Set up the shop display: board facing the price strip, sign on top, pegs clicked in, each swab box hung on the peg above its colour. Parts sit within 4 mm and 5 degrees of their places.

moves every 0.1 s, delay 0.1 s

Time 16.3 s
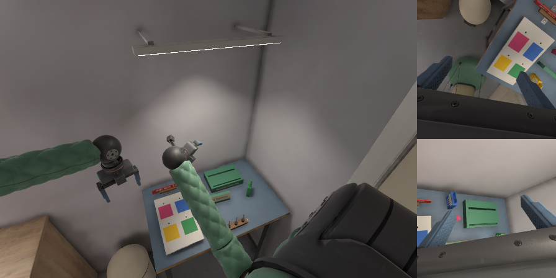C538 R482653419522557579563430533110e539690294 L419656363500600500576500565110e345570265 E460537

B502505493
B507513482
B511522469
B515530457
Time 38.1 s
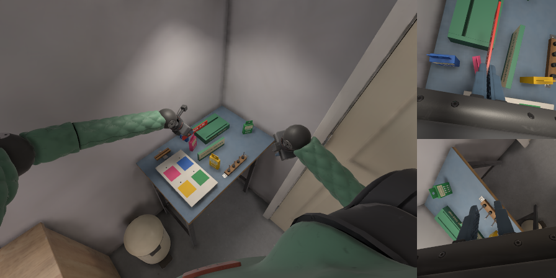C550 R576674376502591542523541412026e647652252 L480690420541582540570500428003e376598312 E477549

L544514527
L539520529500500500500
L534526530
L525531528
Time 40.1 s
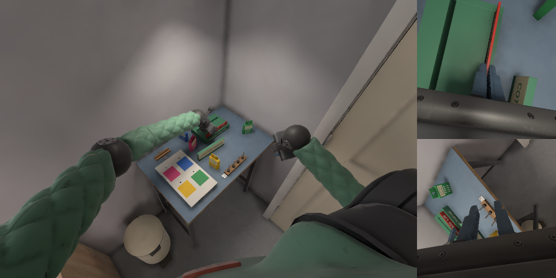C550 R576674375502591542523541412026e646652252 L507715444540584537568500427003e428616323 E477549

L498503496502500499500
L498500497
L498499497500500500500
hold
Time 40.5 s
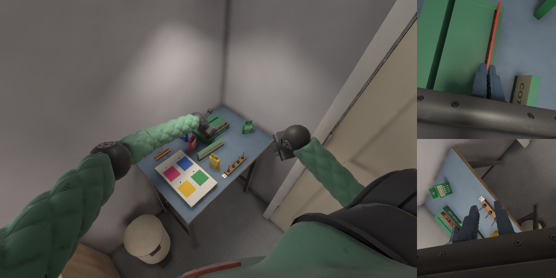C550 R576674375502591542523541412026e646652252 L507717444542582539568500427003e428618321 E477549

L499499498
L499499498500500500521
hold
hold
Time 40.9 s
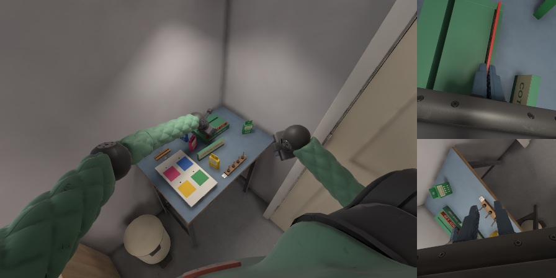C550 R576674376502591542523541412026e646652252 L507717444542582539568500427003e428618322 E477549

hold
hold
hold
L500494498
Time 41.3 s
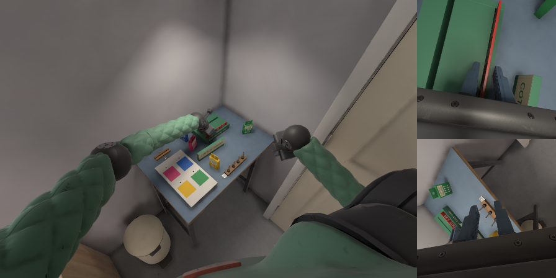C550 R576674375502591542523541412026e646652252 L507718444542582539568500427024e428619321 E477549

L500483498
L500472498
L498468496500497497500e485486505
L498471491500494494494
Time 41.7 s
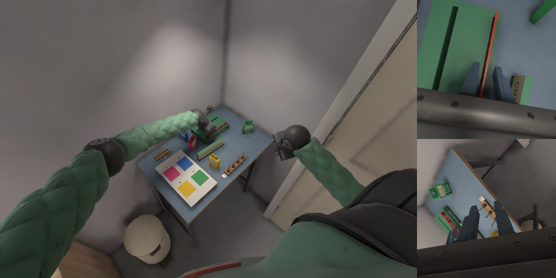C550 R575674375502591542523541412026e646652252 L507710444542582539569500427024e423616322 E477549

L492471483499491491500
L487473473499489489500
L481478464499488487500
L479484459498488485500
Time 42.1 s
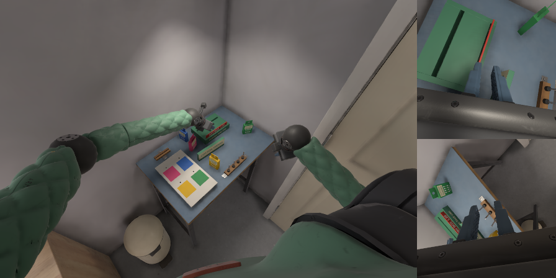C550 R576674375502591542523541412026e646652252 L503699436547576545578489438018e405610321 E477549

L477489457497488484500
L477492457497488484500e457526462
L477496457497488484500e462531457
L476499457497489484500
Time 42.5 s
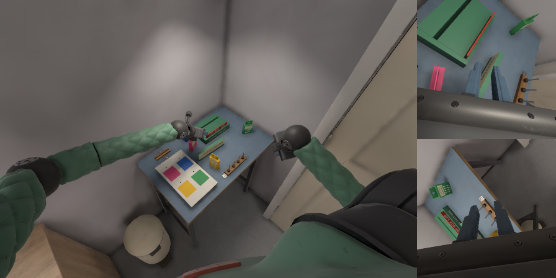C550 R576674376502591542523541412026e647653252 L494695418554566552583469454018e382617306 E477549

L476501457497490484500
L474502458497490483500
L473505458496490483500
L474506459496491483500
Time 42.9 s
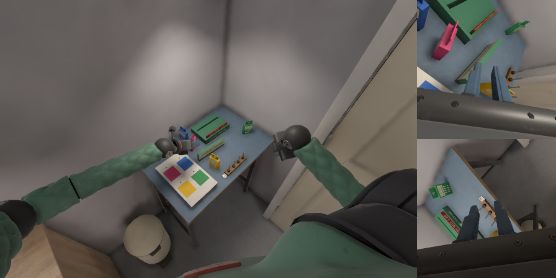C550 R576674376502591542523541412026e647652252 L483695401560555558579447469018e367633283 E477549

L474508460496491483500
L473510461496491482500
L472511461496492482500
L471512463496493483500
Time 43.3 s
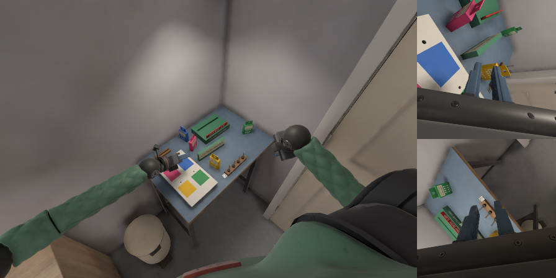C550 R576674376502591542523541412026e647652253 L472699385564543563566427483018e359643259 E477549

L471514464496494482500
L472516465495494482500
L470518467495494482500e472463508
L470520468495495482500e478467512
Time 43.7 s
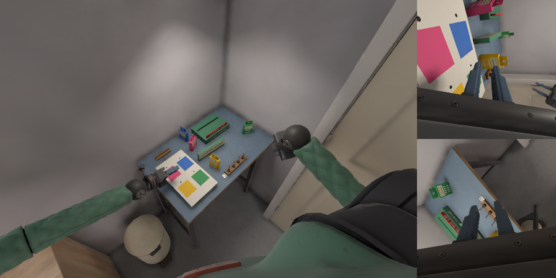C550 R577674377502591542523541412026e647653253 L460706370567530567545411495018e347637249 E477549

L470522473495496482500e486475513
L472524477495497482500
L477523484495498484500
L483521490496498487500
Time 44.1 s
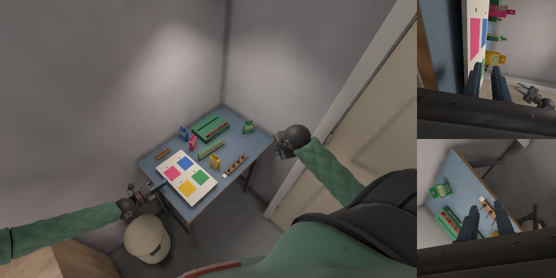C550 R577674377502591542523541412026e647652253 L447716359570517570520402504018e340627251 E477549

L490515498498499491500
L496510501498499494500
L500503502
hold
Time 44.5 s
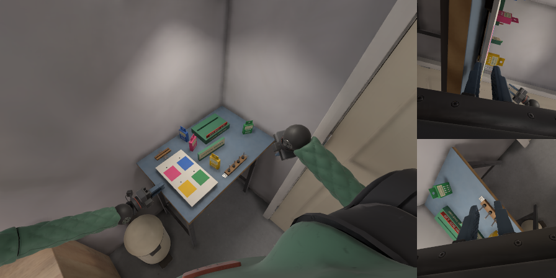C550 R577674377502591542523541412026e647652253 L444722358570511571507401508018e343628254 E477549

hold
L499499499
L500499500
L504500505501500500500
L509501511
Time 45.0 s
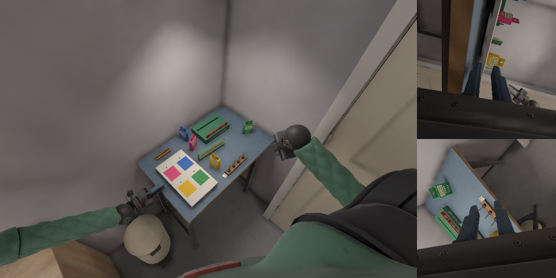C550 R577674377502591542523541412026e647652253 L444723359570511571507401508018e343629254 E477549

L510501512
L509501509
L509501508
L509500507
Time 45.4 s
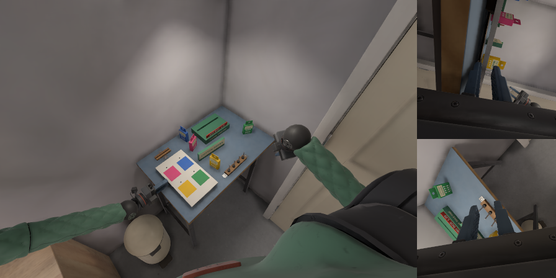C550 R577674376502591542523541412026e647652253 L448724364570510571507401507018e346631257 E477549

L507500507
L506500506501500499500
L504497504503500497500
L502496500505500495500e509504508
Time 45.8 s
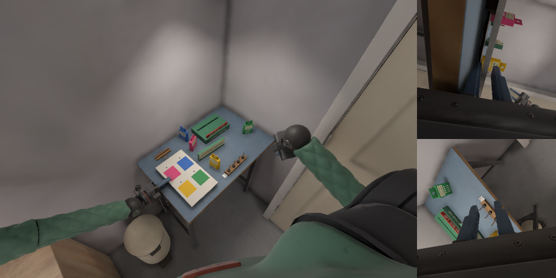C550 R577674376502591542523541412026e647652253 L451724367570509571506400506018e350633260 E477549

Le506502507
L500498499502500499500
L499498499
L499498499500500500482
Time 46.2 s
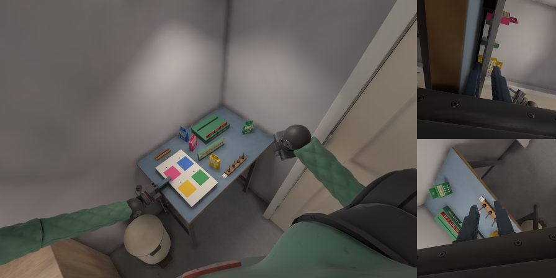C550 R577674376502591542523541412026e647652253 L452724367570503571503400502018e351634261 E477549

hold
hold
L500498498
hold
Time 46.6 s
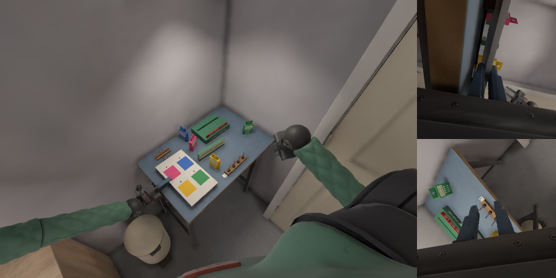C550 R577674376502591542523541412026e647652253 L451723367570503571503400502007e351634262 E477549

hold
hold
L500487499
L500476499501501500500
L499466500504501502500
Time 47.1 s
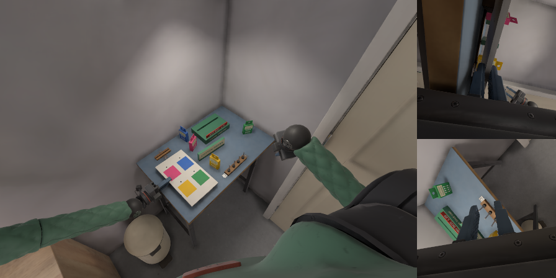C550 R577674376502591542523541412026e647652253 L452722367570504571503400502007e350633261 E477549

L500458500508500505500
L501451502512500508500e485486492
L503447503513501510500
L504444508514501511500
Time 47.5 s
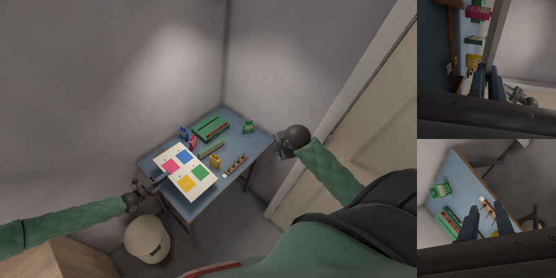C550 R577674376502591542523541412026e647652253 L452706367570503571512401493007e343627256 E477549

L505447512514501510500
L508449518515501510500
L510451523515501510500e501492513
L512457528514501510500e506494519
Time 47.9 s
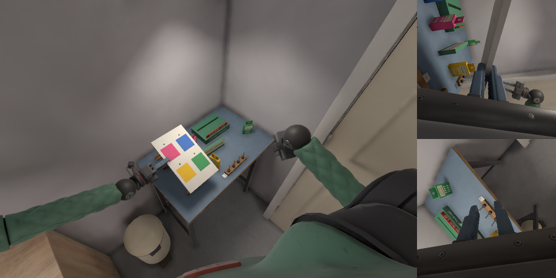C550 R577674377502591542523541412026e647652253 L455683374571502570530408473007e339623254 E477549

L514461533514500510500e510497524
L516466537514500510500e515499529
L516471540513500510500
L517475543514500511500
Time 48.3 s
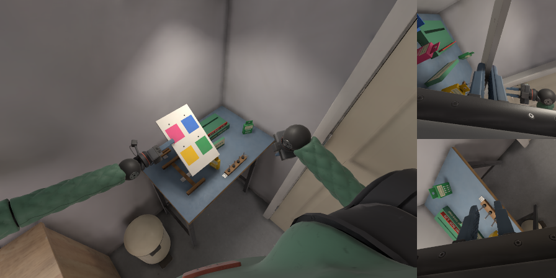C550 R577674376502591542523541411026e647652253 L461667388572500570544422455007e342621262 E477549

L519479544514500511500
L519484545514500511500
L518487547514500510500
L518492547514500510500
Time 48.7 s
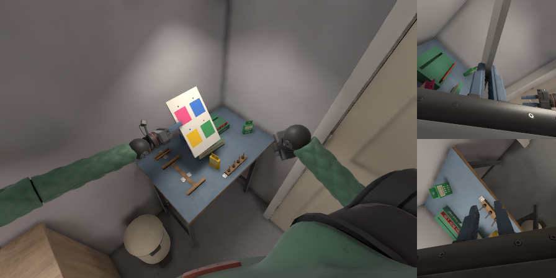C550 R577674376502591542523541412026e647652253 L468659408572499569556442441007e352621277 E477549

L518495547514500511500
L518499546514500511500
L518502547514500510500
L517510545513499510500e550495541
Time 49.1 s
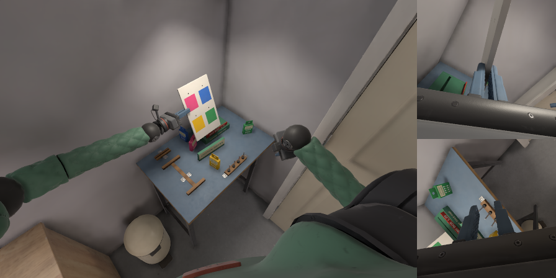C550 R576674376502591542523541412026e647652252 L476657429573497568564466431007e366618294 E477549

L516515542513499510500
L512519531511499509500
L508521521510500507500
L503520510507500505500
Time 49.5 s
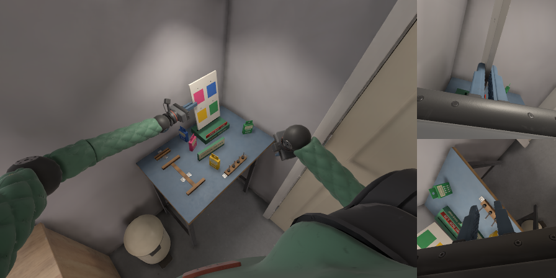C550 R576674375502591542523541411026e647652252 L483664447573496568568490427007e384617307 E477549

L501515503505499504500
L499507499
L499501498
hold
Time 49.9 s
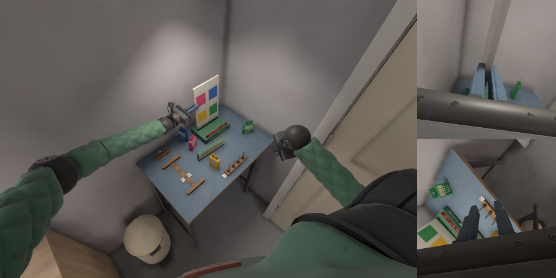C550 R576674375502591542523541412026e646652251 L484671450573496568568500427007e392620309 E477549

hold
L502500500501500499500
L503502501
L503502500
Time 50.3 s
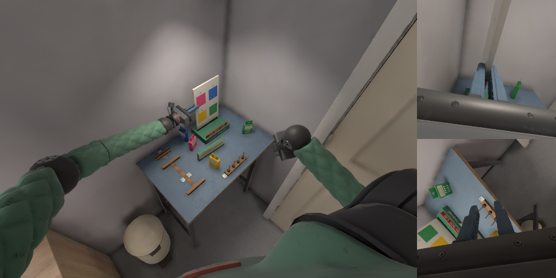C550 R576674375502591542523541412026e647652252 L484671451573496568568500427007e393620310 E477549

L501501499501500499500
L500501498
L499502497
hold
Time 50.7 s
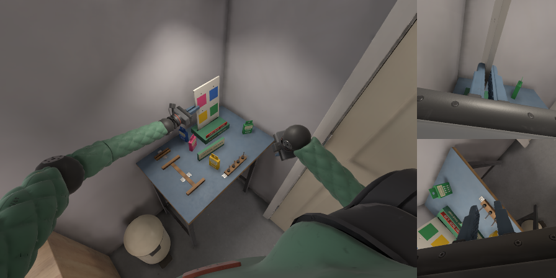C550 R576674375502591542523541412026e646652252 L485673452573495568568500427007e395621310 E477549

L499499498
hold
hold
L497498496
L495499494
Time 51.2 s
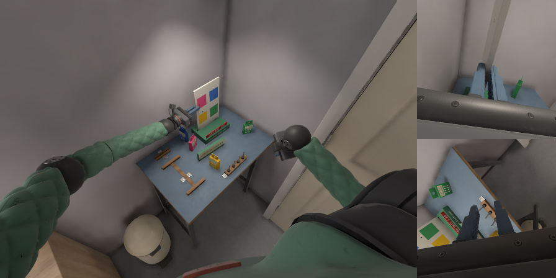C550 R576674375502591542523541412026e647652252 L485674451573495568568500427007e395621310 E477549

L497499495500500500500
L501499499500500501500
L503499501499500501500
L503500501499500501500
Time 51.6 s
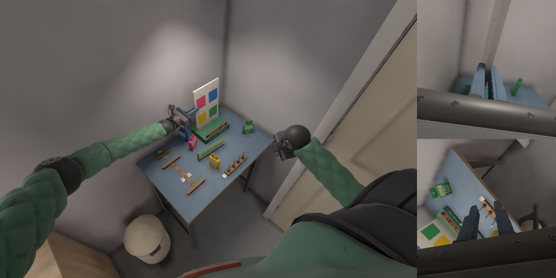C550 R576674375502591542523541412026e647652252 L484675451573496568568500427007e394621310 E477549

L502503500
L501507499
L501509499
L501508499
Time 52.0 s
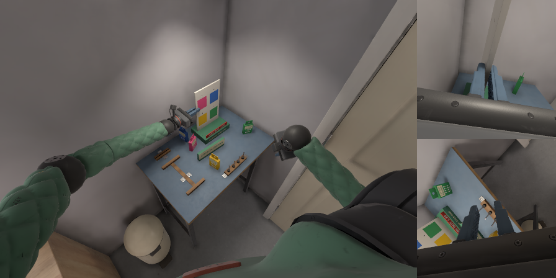C550 R576674375502591542523541412026e646652252 L485678451573499568568500427007e396621311 E477549

L501506499
L500504499
hold
hold
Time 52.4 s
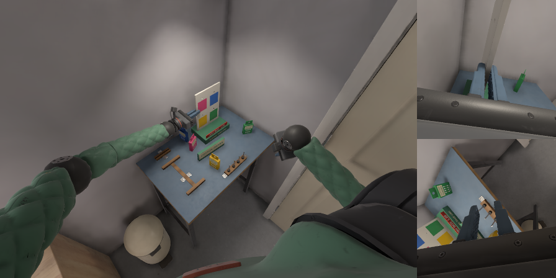C550 R576674375502591542523541412026e647652252 L485681452573498568568500427008e399623311 E477549

hold
L500500499500500501528
hold
L500500499500500500500
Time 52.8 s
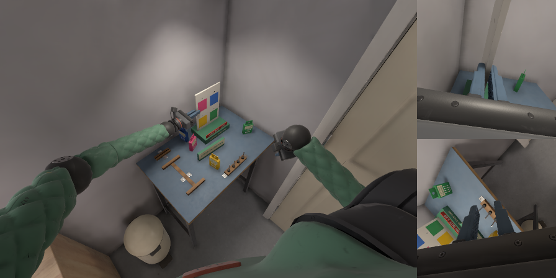C550 R576674376502591542523541412026e647652252 L486681452573499568568500427013e400623312 E477549

L500499498
L498498496
L490497489
L482497482
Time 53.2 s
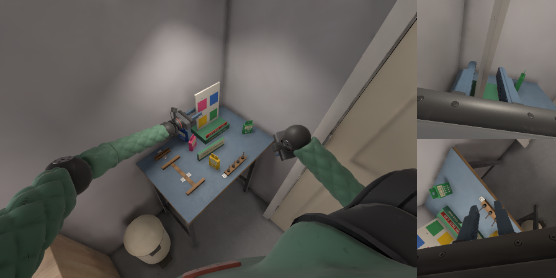C550 R576674375502591542523541412026e646652252 L485682451573499568568500427035e399623311 E477549

L483497480499500501500
L489496479498500502500e481493495
L499493472495501506500e473487494
L506492463492501510500e466484491
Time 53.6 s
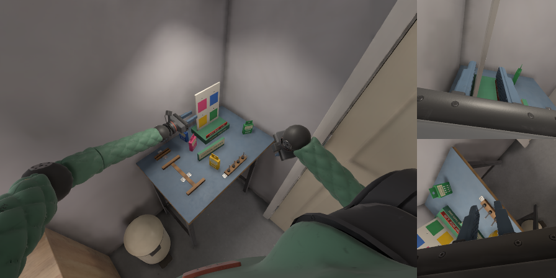C550 R576674376502591542523541412026e647653252 L480681443573502568568500427035e388623306 E477549

L512490453489501513500e463482489
L515489449488501514500
L518489446487501514500
L520492446487501514500
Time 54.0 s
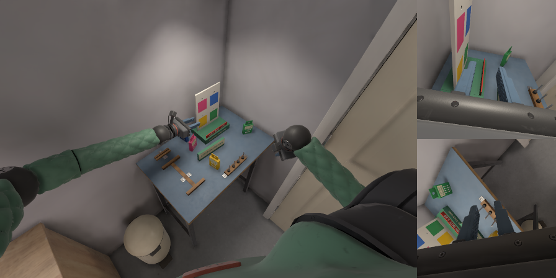C550 R576674376502591542523541412026e647652252 L485677424571527565568501426035e371617299 E477549

L522496447487502515500
L521500451488502514500
L518504459489501512500
L515510469491501510500
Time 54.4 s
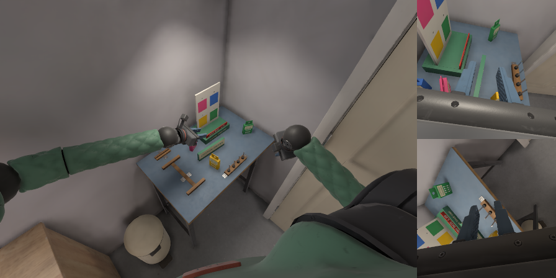C550 R576674376502591542523541412026e647652252 L494676403563553557566501425035e363610298 E477549

L511516482493501508500
L505523495493501507500
L501533507491501509500
L498541516489501512500
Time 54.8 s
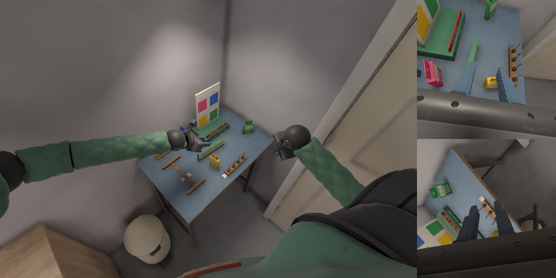C550 R576674376502591542523541412026e647652253 L498685397557566549565501424035e367605303 E477549

L497544522488501514500
L497541523489501514500
L499532518491501511500e551484531
L501521510493500508500
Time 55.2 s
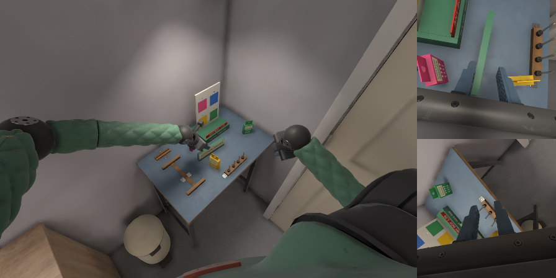C550 R576674376502591542523541411026e646652252 L497705407543583536564500423035e385592320 E477549

L501508503
hold
L498499497
hold
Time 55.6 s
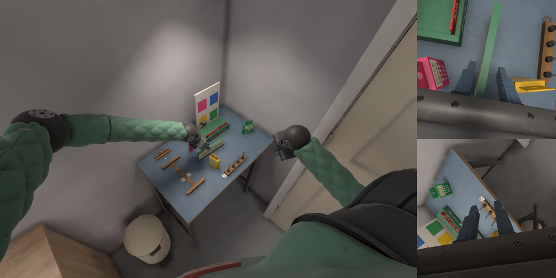C550 R576674375502591542523541412026e646652252 L497708409539586532564500423035e393590324 E477549

hold
hold
L501499499
hold
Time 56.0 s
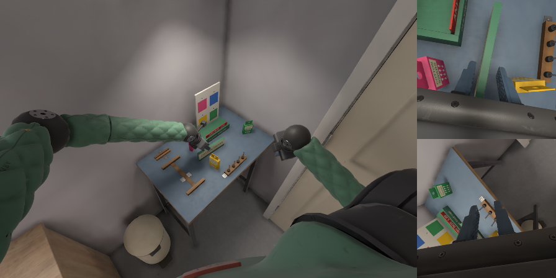C550 R576674376502591542523541412026e646652252 L497709409539587532564500423035e394591324 E477549

hold
hold
L504509502500501500500
L509521506
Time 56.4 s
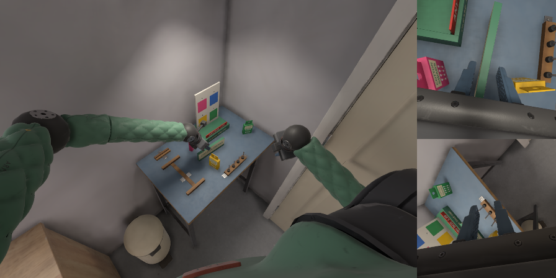C550 R576674375502591542523541412026e646652252 L497709409539586532564500423035e394591324 E477549

L513526508e531526502
L512525509
L510521507
L507517504
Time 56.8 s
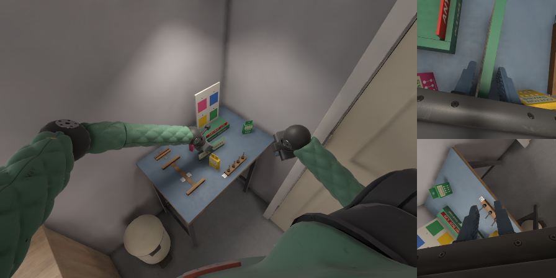C550 R576674376502591542523541411026e646652252 L502721413539587531563499423035e403599325 E477549

L504507501
L500500499
hold
L499498498500500501464
